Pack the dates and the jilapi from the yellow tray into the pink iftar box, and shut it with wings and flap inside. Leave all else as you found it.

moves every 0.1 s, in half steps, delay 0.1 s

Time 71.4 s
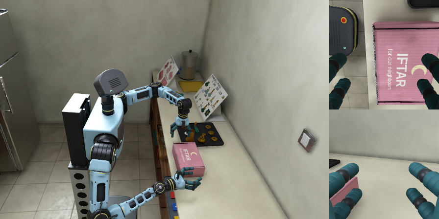C532 R564735462590500544544501410060t518462631i519538631m481538631r481462631e450736397 L547722537500600500599500513090t519553631i519447631m481447631r481553631e503678598

hold
L498498501
hold
hold
hold
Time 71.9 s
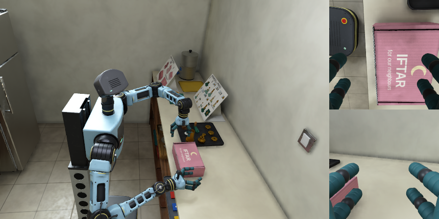C532 R564735462590500544544501410060t518462631i519538631m481538631r481462631e450736397 L547721537500600500599500513090t519553631i519447631m481447631r481553631e502678598

hold
hold
hold
hold
hold
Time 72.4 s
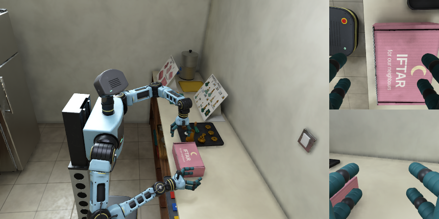C532 R564735462590500544544501410060t518462631i519538631m481538631r481462631e450736397 L547721537500600500599500513090t519553631i519447631m481447631r481553631e502678598

done
